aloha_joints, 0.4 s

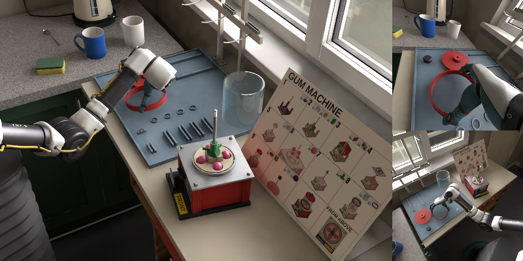R joints 44 -8 75 29 -90 -19, 607 -38 41, -17 30 -94, 80 60 5, 96, tips 16 -23 117, 21 110 120, 4 117 120, -13 113 119, -28 108 100. Torso joints 362. Base. Camera -116 -1031 969, 52 54 -66, 73 -69 0
[0.776, -0.142, 1.303, 0.508, -1.572, -0.335, 1.00, 0.016, -0.023, 0.117, 0.021, 0.110, 0.120, 0.004, 0.117, 0.120, -0.013, 0.113, 0.119, -0.028, 0.108, 0.100, 0.362, 0.000, 0.000, 0.000]

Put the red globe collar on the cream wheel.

[0.778, -0.142, 1.305, 0.509, -1.575, -0.333, 1.00, 0.013, -0.020, 0.117, 0.021, 0.109, 0.121, 0.005, 0.102, 0.124, -0.011, 0.105, 0.121, -0.028, 0.108, 0.100, 0.362, 0.000, 0.000, 0.000]
